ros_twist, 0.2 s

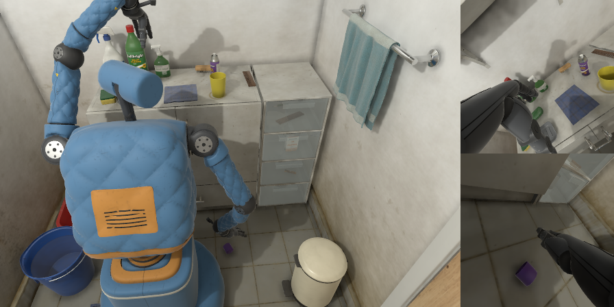R 248 -323 97, -10 21 -97, 54 -81 -23, 28, tips 58 103 74, 33 143 97, 6 153 102, -22 144 97. L 526 -48 1104, -5 0 -100, -100 0 5, 96, tips 17 13 122, 29 -106 123, 6 -107 125, -18 -107 121. Camera -639 -290 1501, 75 -5 -66, -8 -100 -2

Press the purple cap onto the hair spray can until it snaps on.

right_twist: {linear: {x: -0.002, y: 0.000, z: -0.008}, angular: {x: -0.12, y: -0.07, z: 0.63}}
right_gripper: {position: 0.028}
right_thumb: {thumb_x: 0.000, thumb_y: 0.000, thumb_z: 0.000}
right_index: {index_x: 0.000, index_y: 0.000, index_z: 0.000}
right_middle: {middle_x: 0.000, middle_y: 0.000, middle_z: 0.000}
right_ring: {ring_x: 0.000, ring_y: 0.000, ring_z: 0.000}
left_twist: {linear: {x: 0.000, y: 0.000, z: 0.000}, angular: {x: 0.00, y: 0.00, z: 0.00}}
left_gripper: {position: 0.096}
left_thumb: {thumb_x: 0.000, thumb_y: 0.000, thumb_z: 0.000}
left_index: {index_x: 0.000, index_y: 0.000, index_z: 0.000}
left_middle: {middle_x: 0.000, middle_y: 0.000, middle_z: 0.000}
left_ring: {ring_x: 0.000, ring_y: 0.000, ring_z: 0.000}
